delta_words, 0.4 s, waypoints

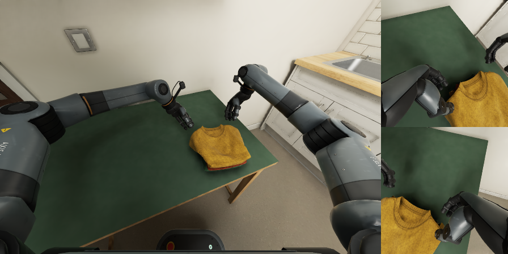R 210 434 489, -18 71 -69, -21 65 73, 42, tips 17 18 124, 26 76 125, 6 77 125, -15 76 121. L 0 434 438, 59 62 -51, 2 -64 -77, 42, tips 17 -17 123, 26 -76 124, 6 -76 125, -15 -77 121. Base. Head 0 46. Camera 524, 0 72 70, 100 0 0

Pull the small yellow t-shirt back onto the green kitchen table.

R right 7 down 23 near 30 tipnear 1 cw 1 tipright 1 close 1t500500500i500500500m500500500r500500500 L right 10 down 18 near 31 ccw 2 tipright 3 close 1t500500500i500500500m500500500r500500500 B500500500 E499500
